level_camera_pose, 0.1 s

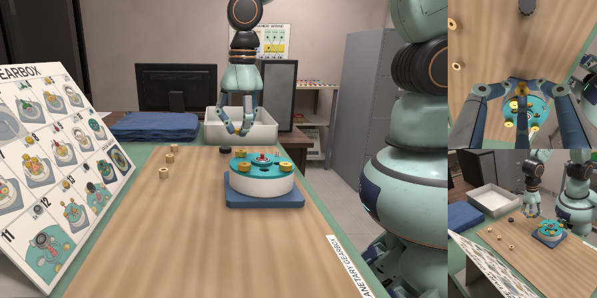R 39 171 671, -1 100 0, 97 1 -24, 20, tips 0 -18 145, 15 9 145, -15 9 145. Base. Camera 288, 0 31 95, 100 -1 0
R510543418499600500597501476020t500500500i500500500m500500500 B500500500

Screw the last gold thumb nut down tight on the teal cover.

R520542409500600500599500485005t500507497i491495496m509495496
